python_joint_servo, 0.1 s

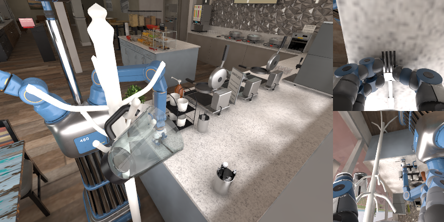R joints -91 -30 -65 80 -22 101 -146, 360 -293 1567, 13 48 -87, -97 26 0, 115, tips 0 -72 116, 15 70 117, -15 70 117. L joints 31 59 -22 113 -47 -5 -76, 284 411 926, 0 1 -100, -14 99 1, 12, tips 0 17 107, 15 -17 110, -15 -17 109. Torso joints 440. Camera 991 -26 1749, -68 47 -56, 56 83 2
right.servo_j([-1.587, -0.516, -1.128, 1.402, -0.386, 1.761, -2.549])
right.gripper.move(0.115)
right.move_thumb(0.000, -0.072, 0.116)
right.move_index(0.015, 0.070, 0.117)
right.move_middle(-0.015, 0.070, 0.117)
left.servo_j([0.542, 1.024, -0.388, 1.970, -0.815, -0.086, -1.324])
left.gripper.move(0.012)
left.move_thumb(0.000, 0.017, 0.107)
left.move_index(0.015, -0.017, 0.110)
left.move_middle(-0.015, -0.017, 0.109)
torso.move(0.440)

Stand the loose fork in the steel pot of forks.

left.servo_j([0.546, 1.023, -0.385, 1.967, -0.817, -0.084, -1.325])
left.gripper.move(0.000)
left.move_thumb(0.000, 0.013, 0.105)
left.move_index(0.015, -0.013, 0.107)
left.move_middle(-0.015, -0.013, 0.108)
